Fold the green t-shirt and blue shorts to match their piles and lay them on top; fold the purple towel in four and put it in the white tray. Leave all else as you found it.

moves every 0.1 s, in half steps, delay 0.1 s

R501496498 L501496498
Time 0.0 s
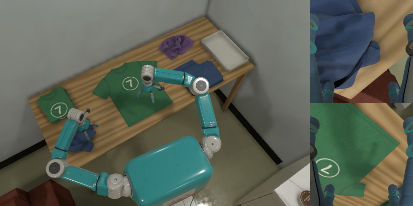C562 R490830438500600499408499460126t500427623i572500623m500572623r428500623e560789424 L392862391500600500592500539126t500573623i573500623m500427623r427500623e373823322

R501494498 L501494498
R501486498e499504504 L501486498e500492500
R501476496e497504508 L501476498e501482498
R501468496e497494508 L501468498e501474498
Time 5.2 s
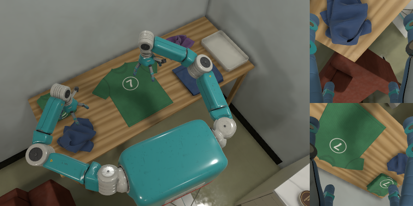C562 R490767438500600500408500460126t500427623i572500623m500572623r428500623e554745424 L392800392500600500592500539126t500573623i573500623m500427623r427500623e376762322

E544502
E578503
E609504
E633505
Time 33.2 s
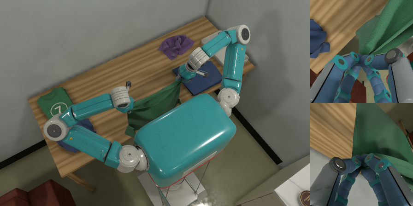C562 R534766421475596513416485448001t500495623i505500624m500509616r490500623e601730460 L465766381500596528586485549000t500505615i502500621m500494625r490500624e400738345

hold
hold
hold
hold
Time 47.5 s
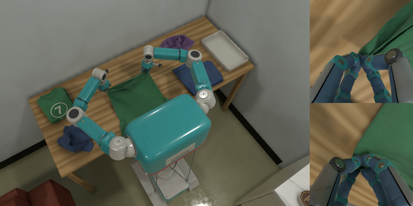C562 R485865506490599506414495450001t500495623i505500624m500509615r490500623e562817492 L416865467499599511587495549000t500505615i502500621m500494625r490500624e390816392

R492514514501500498500 L493514512499498502500
R490518517501500498500 L489518514499498502500
R487520518501498498500 L490520517
R486522520502498497500 L490522517499500502500
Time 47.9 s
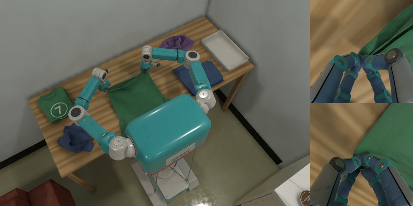C562 R483869510492599506414496450001t500495623i505500624m500509615r490500623e558818492 L414869470498599510587497550000t500505615i502500621m500494625r490500624e392817394

R489522519 L490524517498498503500
R489522519504500498500 L488522516
R489522519 L491522515499500502500
R487522518501500498500 L491522515499500502500
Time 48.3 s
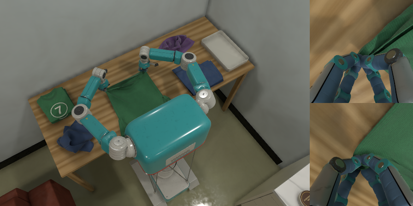C562 R480875515494599508414499449001t500495623i505500624m500509615r490500623e553820490 L411875474496600509586499551000t500505615i502500621m500494625r490500624e396819398

R490522517501500498500 L490524517501498503500
R490522517503500499500 L488522516
R490524517i458500449 L490524517501500503500
R490524517502500501500 L490524517
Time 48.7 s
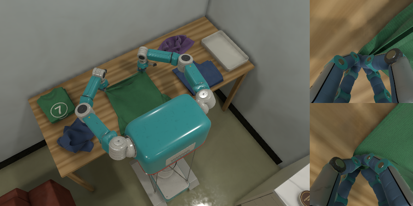C562 R478880519495599509414500449001t500495623i505500624m500509615r490500623e548822489 L409880478495599509586500551000t500505615i502500621m500494625r490500624e399822401

R490524517 L491522515502500501500
R492524514502500501500 L489522514
R494518510 L493518512
R495514509 L494514510502500501500
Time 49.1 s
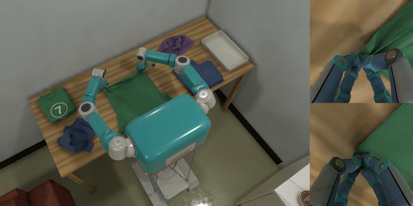C562 R476886522494599510414500449001t500495623i505500624m500509615r490500623e544825487 L407886482494599510586500551000t500505615i502500621m500494625r490500624e404824404

R496510507 L496508507
R496506502 L498506503
R499502502
hold
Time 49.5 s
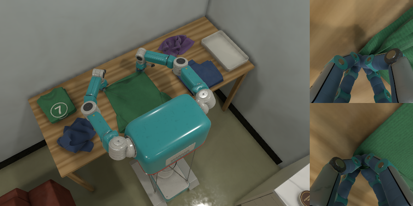C562 R474889524494599510414500449001t500495623i506500624m500509615r490500623e541826485 L406888483494599510586500551000t500505615i502500621m500494625r490500624e406825406

hold
hold
hold
hold
hold
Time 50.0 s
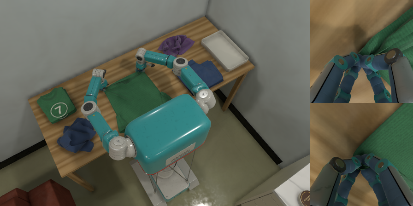C562 R474889524494599510414500449000t500495623i506500624m500509615r490500623e541826485 L406888483494599510586500551000t500505615i502500621m500494625r490500624e406825406

Rt500532471i459500453m500476481r542500456
Rt500519484i471500472m500485491r531500474
Rt500495497i499500493m500504504r504500494
Rt500481500i518500498m500515507r487500499
Rt500479501i520500499m500518508r484500500
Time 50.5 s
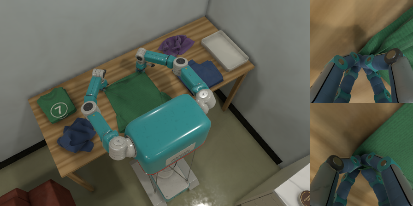C562 R475889524494599510414500449004t500493621i508500622m500510617r489500622e541826485 L406888483494599510586500551000t500505615i502500621m500494625r490500624e406825406

Rt500481502i520500501m500516506r484500502
Rt500494501i509500501m500506502r492500501
Ri502500501m500501500r498500500
Rt500502500m500498499r501500500
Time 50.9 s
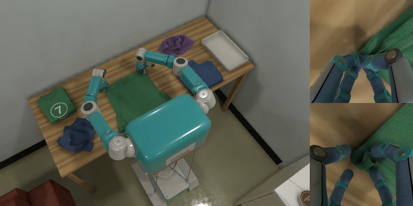C562 R475889524494599510414500449040t500473623i526500622m500526624r474500623e541826485 L406888483494599510586500551000t500505615i502500621m500494625r490500624e406825406

hold
Rt500501500i499500500
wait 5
R501494498
R501486498
R501474498
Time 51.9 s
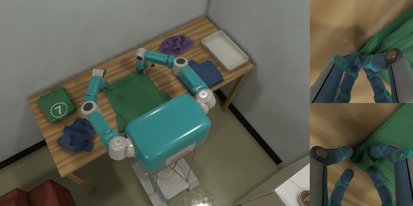C562 R475888524494599510414500449036t500475623i525500623m500525623r475500623e541826485 L406888483494599510586500551000t500505615i502500621m500494625r490500624e406825406

R502462497
R503452495
R504448493
R505450491
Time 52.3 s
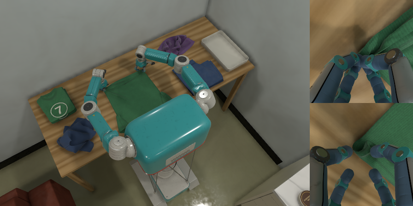C562 R475880524494599510414500449036t500475623i525500623m500525623r475500623e542823486 L406888483494599510586500551000t500505615i502500621m500494625r490500624e406825406

R505456484498500499500
R505460475497500498500
R504462465497500498500e512478507
R505464456497500498500
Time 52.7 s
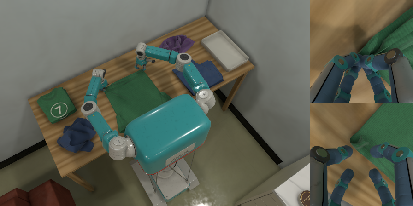C562 R476872520495600509414500449036t500475623i525500623m500525623r475500623e545819488 L406888483494599510586500551000t500505615i502500621m500494625r490500624e406825406

R506468447497500498500
R505474440497500498500
R505478440497500498500
R502482445497500498500
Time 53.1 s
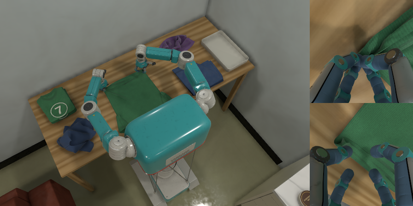C562 R477866508496600506414500449036t500475623i525500623m500525623r475500623e549816490 L406888483494599510586500551000t500505615i502500621m500494625r490500624e406825406

R502490457497500498500
R503494472
R503496488
hold
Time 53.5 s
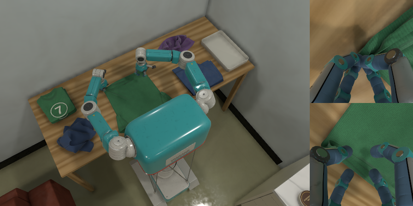C562 R477864500498600505414500449036t500475623i525500623m500525623r475500623e550816490 L406888483494599510586500551000t500505615i502500621m500494625r490500624e406825406

hold
Rt500499500i501500501m500501500r499500501
Rt500491503i511500503m500509503r486500504
Rt500475504i532500503m500526504r465500503
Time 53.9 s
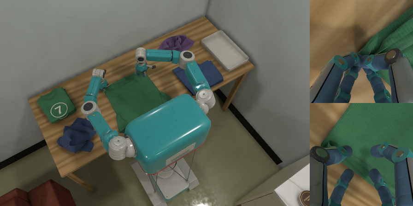C562 R477864500498600504414500449037t500474624i526500624m500525623r474500624e550816490 L406888483494599510586500551000t500505615i502500621m500494625r490500624e406825406

Rt500465502i553500495m500539502r444500493
Rt500464497i558500484m500538497r444500483
Rt500476496i541500482m500526496
Rt500487496
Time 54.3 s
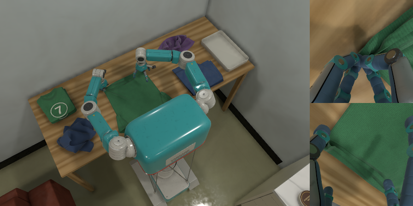C562 R477864500498600504414500449116t500435626i582500619m500565626r417500618e550816490 L406888483494599510586500551000t500505615i502500621m500494625r490500624e406825406

Ri508500493m500505498r492500493
Rt500498499i506500495
hold
R500496496t500507501i504500497m500494500
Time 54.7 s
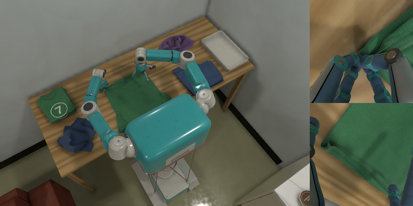C562 R477864500498600504414500449126t500427623i594500611m500572623r405500609e550816490 L406888483494599510586500551000t500505615i502500621m500494625r490500624e406825406

R501496491t500514500m500488500
R498498487m500488500
R499498483t500509499m500489499
R497498477499500502500t500506500m500489500
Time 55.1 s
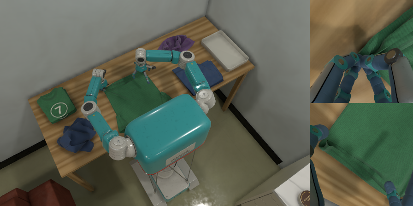C562 R477864499498600504414500449107t500440623i596500609m500560624r404500608e550816490 L406888483494599510586500551000t500505615i502500621m500494625r490500624e406825406

R496496472t500505500m500489500
R496496467497500501500t500504500m500488500
R495498462t500506500m500489500
R493498456t500507500m500488500
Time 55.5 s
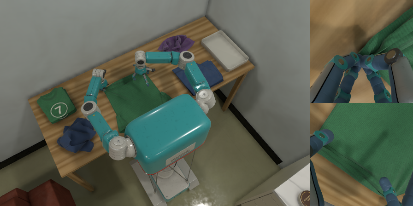C562 R476864493497600503414499449087t500447623i596500608m500547623r404500608e549817490 L406888483494599510586500551000t500505615i502500621m500494625r490500624e406825406

R492498451497500501500t500508500m500488500
R491498448t500508500m500488500
R490500446497500501500t500508500m500489500
R488500442t500511500m500494500
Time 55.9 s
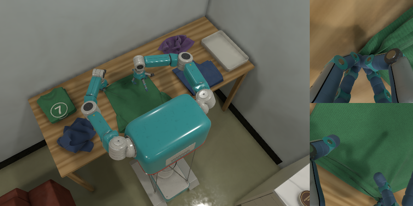C562 R474864482497600502414498449064t500456623i596500608m500534623r404500608e547818489 L406888483494599510586500551000t500505615i502500621m500494625r490500624e406825406

R487500443498500503500t500512500m500496500
R487498443498500503500t500512500
R487500443497500501500t500505499i499500501m500489497r500500501e479500492
R486500445497498501500t500499500i499500500m500499500
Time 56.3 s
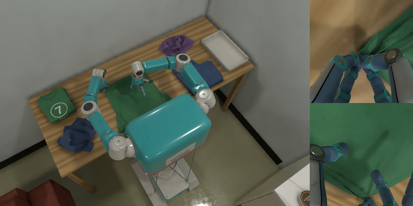C562 R471865470495600500414496449044t500470623i596500608m500528623r404500608e543820487 L406888483494599510586500551000t500505615i502500621m500494625r490500624e406825406

R486500445t500502500i500500499
R486500445497500501500i501500499
R486500445496500502500
R483500446t500501500
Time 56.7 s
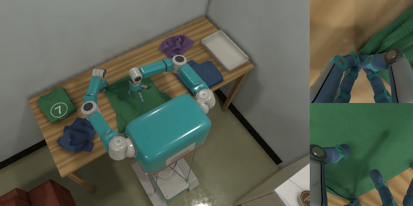C562 R468866458495600498414495449041t500472623i596500608m500527623r404500609e538820485 L406888483494599510586500551000t500505615i502500621m500494625r490500624e406825406

R483500446497500501500
R483502446497500501500
R483502446498500503500
R482504448498500503500
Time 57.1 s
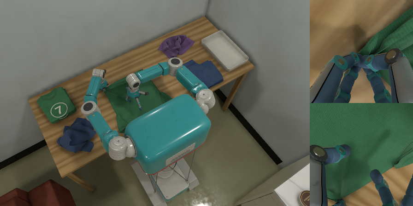C562 R464867447494600496414493449041t500473623i597500608m500527623r404500609e531822481 L406888483494599510586500551000t500505615i502500621m500494625r490500624e406825406

R482504448498500503500
R482506448498500503500
R482508448498500503500
R481510449498500503500
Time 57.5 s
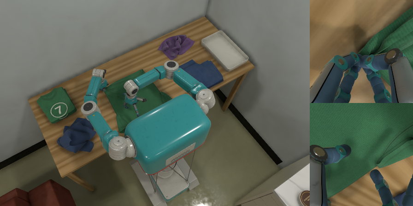C562 R460868436491599495415490449041t500473623i597500608m500527623r404500609e525824477 L406888483494599510586500551000t500505615i502500621m500494625r490500624e406825406

R480512448498500503500
R480512448498500503500
R480514451498500503500
R481514454498500503500
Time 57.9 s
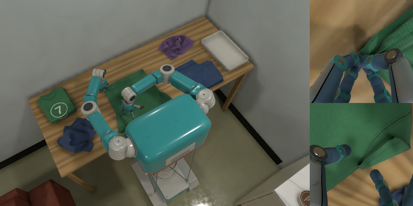C562 R455871425489599493415487449041t500473623i597500608m500527623r404500609e519826471 L406888483494599510586500551000t500505615i502500621m500494625r490500624e406825406

R482512459
R485510463499500502500
R486510469498500503500
R487508471
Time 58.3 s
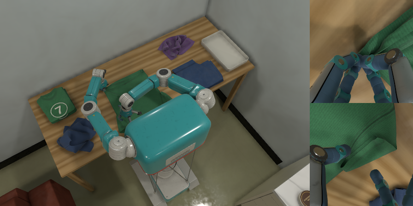C562 R451874416487599492415485449041t500473623i597500608m500527623r404500609e514828465 L406888483494599510586500551000t500505615i502500621m500494625r490500624e406825406

R489506475
R492504479
R495502485499500502500
R496502491
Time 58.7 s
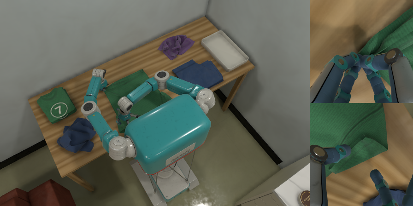C562 R449876412486599491415484450041t500473623i597500608m500527623r404500609e512829461 L406888483494599510586500551000t500505615i502500621m500494625r490500624e406825406

R499500495
hold
hold
R501502498
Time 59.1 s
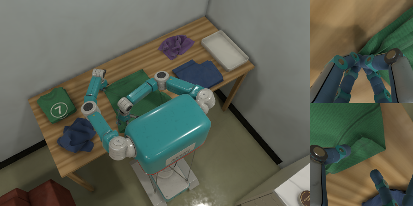C562 R448877411486599491415483450041t500473623i597500608m500527623r404500609e511830461 L406888483494599510586500551000t500505615i502500621m500494625r490500624e406825406

R500508500
R501514498501500498500
R499518497
R498522496504500498500
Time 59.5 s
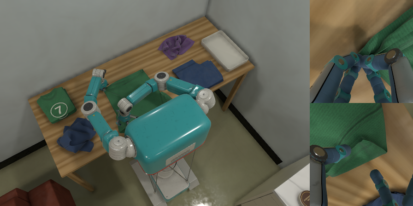C562 R448879411487599491415484450041t500473623i597500608m500527623r404500609e511831460 L406888483494599510586500551000t500505615i502500621m500494625r490500624e406825406

R499522497
R499524497501500498500
R498524499501500498500
R499522497502500497500
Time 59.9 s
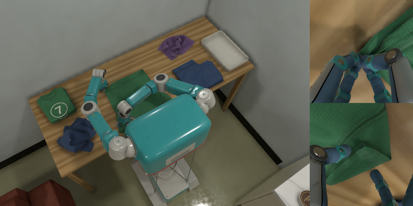C562 R448885411488599493415486449041t500473623i597500608m500527623r404500609e511833459 L406888483494599510586500551000t500505615i502500621m500494625r490500624e406825406

R499520497
R499516497501500498500
R498510499
R501504498
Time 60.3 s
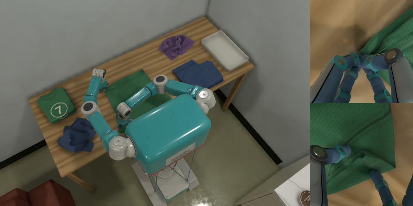C562 R447889411490599494415488449041t500473623i597500608m500527623r404500609e510835457 L406888483494599510586500551000t500505615i502500621m500494625r490500624e406825406

hold
hold
hold
Rt500504500m500495500
hold
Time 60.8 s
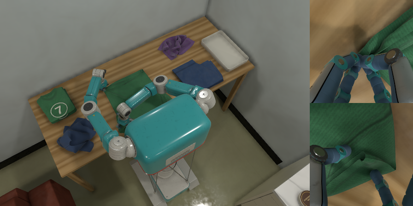C562 R447890411490599494415488449041t500473623i597500608m500527623r404500609e510835457 L406888483494599510586500551000t500505615i502500621m500494625r490500624e406825406

Rt500504500m500494500
Rt500504500m500494500
Rt500504500m500494500
Rt500504500m500494499
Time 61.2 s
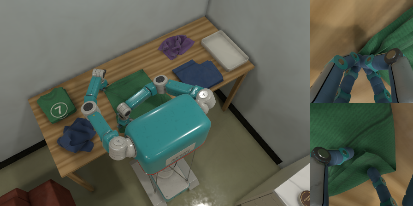C562 R447890411490599494415488449029t500478623i597500608m500521624r404500609e510835457 L406888483494599510586500551000t500505615i502500621m500494625r490500624e406825406

Rt500504500m500494499
Rt500504500m500495500
Rt500505500m500495500
Rt500505500m500495500
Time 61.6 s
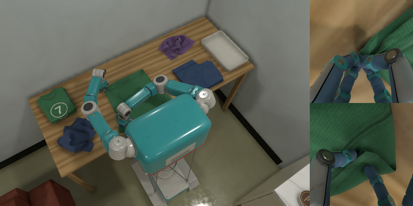C562 R447890411490599494415488449018t500483623i597500608m500514623r404500609e510835457 L406888483494599510586500551000t500505615i502500621m500494625r490500624e406825406

Rt500505500m500495500
Rt500505500m500495500
Rt500505500m500495500
Rt500505500m500494500
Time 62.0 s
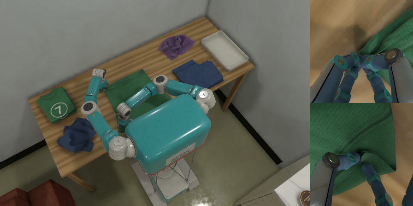C562 R447890411490599494415488449007t500489623i597500608m500509624r404500609e510835457 L406888483494599510586500551000t500505615i502500621m500494625r490500624e406825406

Rt500505500m500494500
Rt500505500m500493502
Rt500506499m500492500
Rt500507499
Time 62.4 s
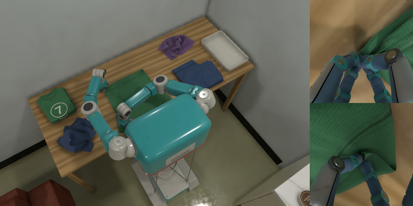C562 R447890411490599494415488449000t500492625i597500608m500505627r404500609e510835457 L406888483494599510586500551000t500505615i502500621m500494625r490500624e406825406

Rt500516490i498500502m500475485r501500501
Rt500528478i495500504m500457464r503500503
Rt500535466i495500504m500450442r506500505
Ri495500504m500453444r506500505
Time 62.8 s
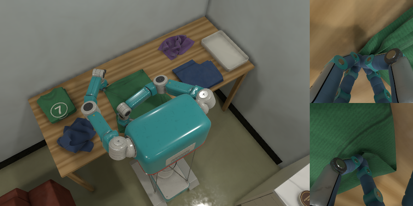C562 R447890411490599494415488449000t500494624i594500611m500499625r406500610e510835457 L406888483494599510586500551000t500505615i502500621m500494625r490500624e406825406

Ri495500504r506500504
Rt500533468i495500504r505500504
Rt500533469i494500504r505500504
R501500498i494500504r506500504
